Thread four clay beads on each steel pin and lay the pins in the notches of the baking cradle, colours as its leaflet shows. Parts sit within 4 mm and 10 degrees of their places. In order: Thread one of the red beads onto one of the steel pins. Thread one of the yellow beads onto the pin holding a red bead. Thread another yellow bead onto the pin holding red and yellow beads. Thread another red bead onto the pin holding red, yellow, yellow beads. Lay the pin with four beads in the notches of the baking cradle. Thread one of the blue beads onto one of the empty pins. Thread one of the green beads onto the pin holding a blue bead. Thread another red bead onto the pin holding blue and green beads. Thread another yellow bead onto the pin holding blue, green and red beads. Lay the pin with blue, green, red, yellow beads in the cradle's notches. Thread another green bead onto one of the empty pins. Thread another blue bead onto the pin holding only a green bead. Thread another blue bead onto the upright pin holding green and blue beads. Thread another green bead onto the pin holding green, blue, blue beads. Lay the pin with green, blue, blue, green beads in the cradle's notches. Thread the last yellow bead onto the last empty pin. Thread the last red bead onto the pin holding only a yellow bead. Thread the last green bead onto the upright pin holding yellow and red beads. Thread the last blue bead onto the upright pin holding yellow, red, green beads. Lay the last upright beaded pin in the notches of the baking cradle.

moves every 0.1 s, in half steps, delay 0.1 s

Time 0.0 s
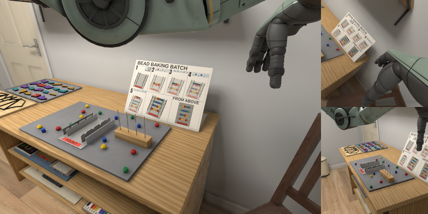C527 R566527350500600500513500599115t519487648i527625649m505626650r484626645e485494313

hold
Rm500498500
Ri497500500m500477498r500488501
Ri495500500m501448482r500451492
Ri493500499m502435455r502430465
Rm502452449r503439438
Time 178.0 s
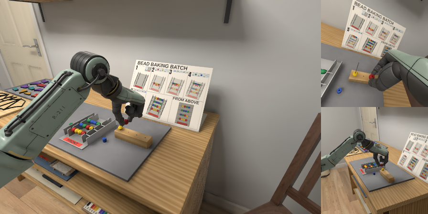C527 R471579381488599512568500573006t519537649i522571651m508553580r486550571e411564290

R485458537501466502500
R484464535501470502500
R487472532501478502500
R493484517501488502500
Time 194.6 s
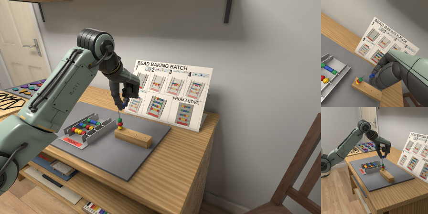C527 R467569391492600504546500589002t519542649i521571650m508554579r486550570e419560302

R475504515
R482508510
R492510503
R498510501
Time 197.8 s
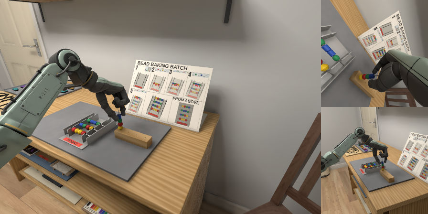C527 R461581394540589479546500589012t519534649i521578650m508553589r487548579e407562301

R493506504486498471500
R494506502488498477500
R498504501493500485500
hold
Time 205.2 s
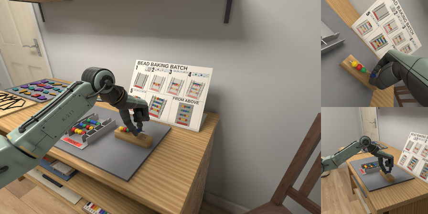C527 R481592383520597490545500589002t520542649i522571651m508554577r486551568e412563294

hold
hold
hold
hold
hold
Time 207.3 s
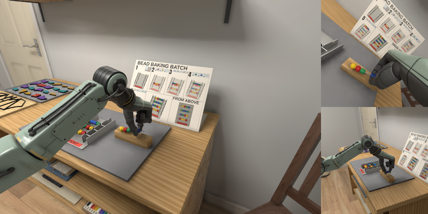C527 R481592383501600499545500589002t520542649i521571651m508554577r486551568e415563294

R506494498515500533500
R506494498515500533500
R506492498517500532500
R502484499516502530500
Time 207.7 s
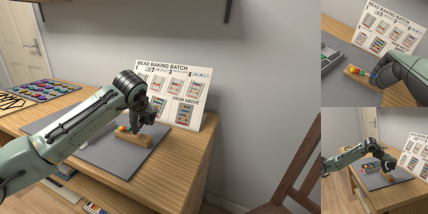C527 R481591383476596512545500589002t520541649i522570650m508554576r486551567e421561295

R494478502515502531500
R491474503515500533500
R491474505517500532500
R485472507516500530500
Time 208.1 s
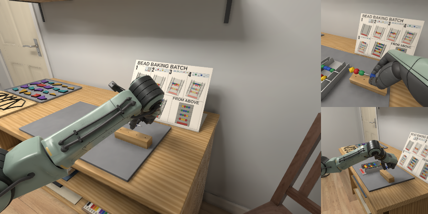C527 R479585384454586523545500589002t520541649i522570650m508554576r486551567e426560295

R480470509515500531500
R479472511513500527500
R482478510511500520500
R489488506506500511500
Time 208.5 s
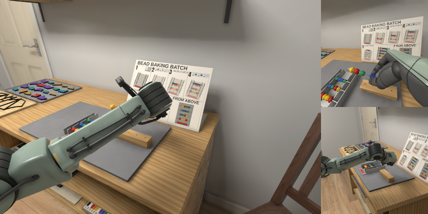C527 R474578386437571532545500589002t520541649i522570650m508554576r486551567e428560295

hold
R499500498501500502500
hold
hold
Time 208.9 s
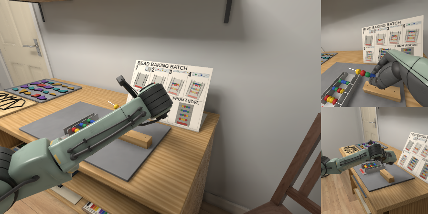C527 R473577387435568533545500589002t520541649i522570650m508554576r486551567e428560295

R477502520490500495500
R454504539482502489500
R444508546477502487500
R444512546473502484500
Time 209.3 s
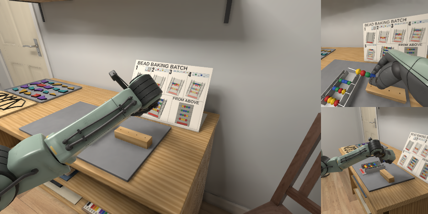C527 R467578392439574527546506588002t520541649i522570650m508554576r486551567e426560296

R448514545472502484500
R449516542472502484500
R449518542472502484500
R449518542473502484500
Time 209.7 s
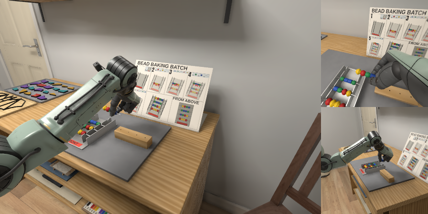C527 R455583401449585510549520585002t520541649i522570650m508554576r486551567e422559303

R447520543473502484500
R447524543474502485500
R454526539477502489500
R464524531482500491500
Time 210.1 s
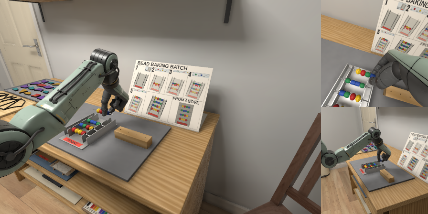C527 R444588410458591492553531579002t520541649i522570650m508554576r486551567e419556314

R480514517492500494500t502510497
R495502504
hold
hold
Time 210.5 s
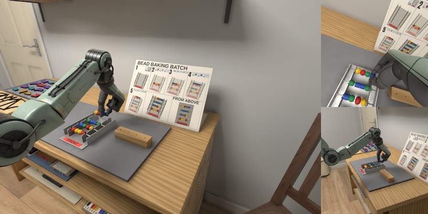C527 R440591413462591487555534577002t521542649i522570650m508554576r486551567e417555319

hold
R496512501496498495500
R494522502494496489500
R494522502494496489500
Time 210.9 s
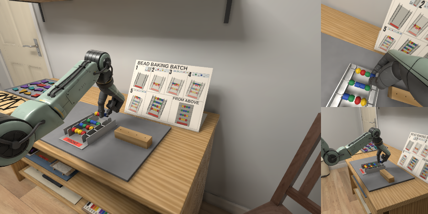C527 R440592413464592485555534576002t521542649i522570650m508554576r486551567e417555319

R496520501495498491500
R499516503
R498514501
R500510500503500501500
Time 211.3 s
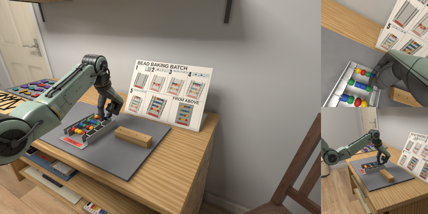C527 R440597413469593482555533576002t521542649i522570650m508554576r486551567e415555319

R500508500
R500504500
hold
hold
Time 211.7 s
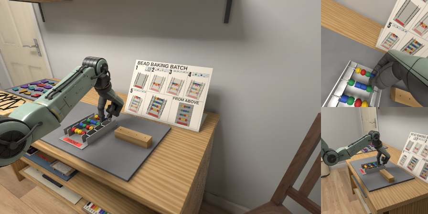C527 R440598413469593482555533577002t521542649i522570650m508554576r486551567e415555319

hold
hold
Rt501509497i501491497
Rt500504499i500496499
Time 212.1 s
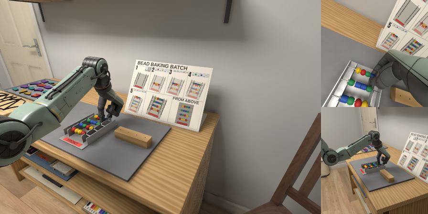C527 R440598413469593482555533577002t521542649i522570650m508554576r486551567e415555319

Rt500500501i500501500
Rt500499500
hold
Rt500499500i500501500
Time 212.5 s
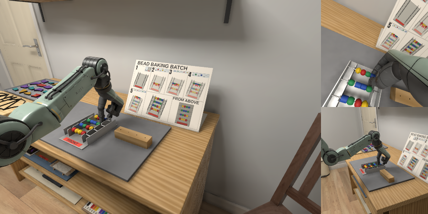C527 R440598413469593483555533577004t520540650i522572651m508554576r486551567e415555319

Rt501498500
Rt500495500i499505500m500500501r500499501
Ri499504499m500498505r500498506
Rt499497499m500496507
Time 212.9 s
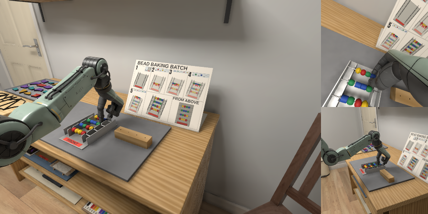C527 R440598413469593482555533577009t520537649i521575651m508554576r487551568e415555319

Rm500500506r500500508
Rm500500504r500499507
Rt500501500m500500503
R502500499m500500503r500499503
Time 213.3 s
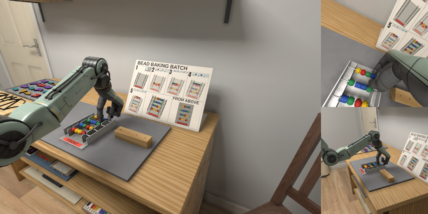C527 R440598413469593482555533577010t520535648i521577650m508552583r487549578e415555319

Rm500500503
Rm500500503
Rm499500503
hold
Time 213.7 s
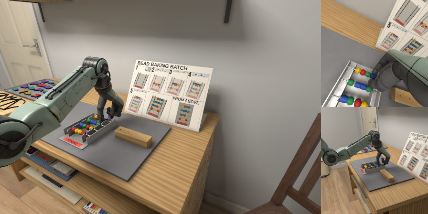C527 R440598413469593483555533577009t520536649i521577650m508551587r487549579e415555319

Rm500501502
Rt500498500i500501500
R500486500t499495500i499504500
R500462500t500492500i499507500
R501442497502498499500t500490500i499510500
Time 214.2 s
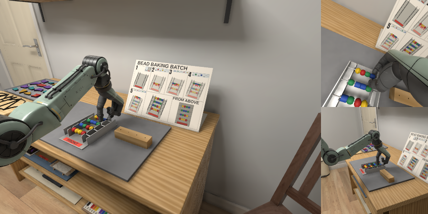C527 R440596413469593483555533577014t519533649i521579650m508552589r487549579e415555319

R502428493502494499500t500489500i499511500
R509420476503488497500
R521418455507482496500
R526432445509482495500i500501500
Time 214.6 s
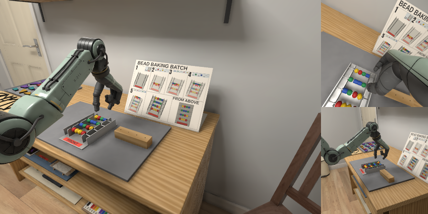C527 R441579409472595484551529581031t519522649i519591650m508552590r487549579e416554320

R526456445505486496500
R517478463502490499500
R508494485
hold
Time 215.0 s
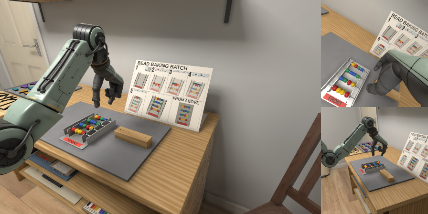C527 R446571400476596486544523587032t519521649i520591650m508552590r487549579e418556315

hold
hold
hold
hold
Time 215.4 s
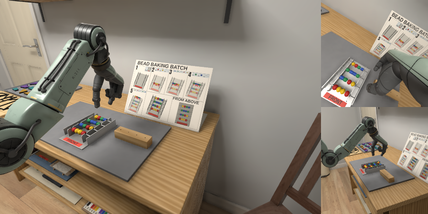C527 R446571400475596486544524587032t519521649i520591650m508552590r487549579e419556315

hold
hold
hold
hold
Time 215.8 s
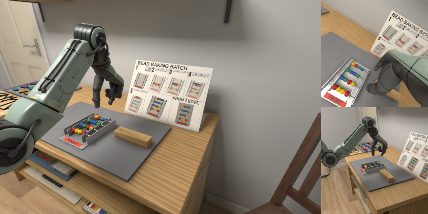C527 R446571400475596485543524587032t519521649i520591650m508552590r487549579e419556315

hold
hold
hold
hold
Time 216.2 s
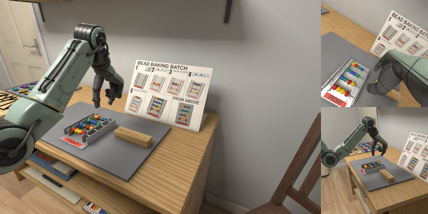C527 R446571400475596485543524587032t519521649i520591650m508552590r487549579e419556315

done
